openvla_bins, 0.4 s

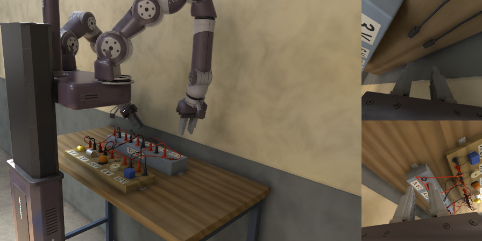R 19 35 1130, -20 81 56, -89 8 -44, 27. L -222 30 1635, 59 81 0, 21 -15 97, 34. Base. Camera 1348, 5 -97 -25

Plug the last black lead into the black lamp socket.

128 128 128 128 128 128 74 125 140 137 135 145 117 92 128 128 128
